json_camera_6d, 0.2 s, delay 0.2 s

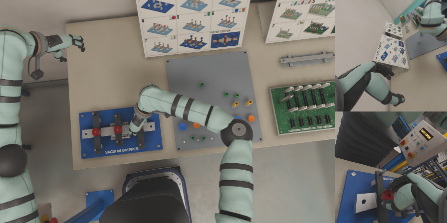R -110 58 975, -3 13 99, -64 76 -12, 22, tips 13 23 104, 20 57 105, 5 58 105. L -296 -181 789, 0 17 99, -79 61 -10, 50, tips 13 -8 105, 20 -71 106, 5 -71 106. Base. Camera 1042, 0 -17 -99
{"right": {"position": [-0.110, 0.058, 0.975], "rotation": [0.772, 0.633, -0.060, -0.635, 0.762, -0.124], "gripper": 0.022, "thumb": [0.013, 0.023, 0.104], "index": [0.020, 0.057, 0.105], "middle": [0.005, 0.058, 0.105]}, "left": {"position": [-0.296, -0.181, 0.789], "rotation": [0.617, 0.775, -0.133, -0.787, 0.609, -0.099], "gripper": 0.050, "thumb": [0.013, -0.008, 0.105], "index": [0.020, -0.071, 0.106], "middle": [0.005, -0.071, 0.106]}, "base": [0.000, 0.000, 0.000]}

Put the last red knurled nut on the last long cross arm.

{"right": {"position": [-0.109, 0.058, 0.976], "rotation": [0.646, 0.760, -0.079, -0.763, 0.637, -0.109], "gripper": 0.007, "thumb": [0.012, 0.036, 0.100], "index": [0.018, 0.052, 0.104], "middle": [0.005, 0.051, 0.103]}, "left": {"position": [-0.296, -0.181, 0.789], "rotation": [0.618, 0.775, -0.132, -0.787, 0.609, -0.100], "gripper": 0.050, "thumb": [0.013, -0.008, 0.105], "index": [0.020, -0.071, 0.105], "middle": [0.005, -0.071, 0.106]}, "base": [0.000, 0.000, 0.000]}
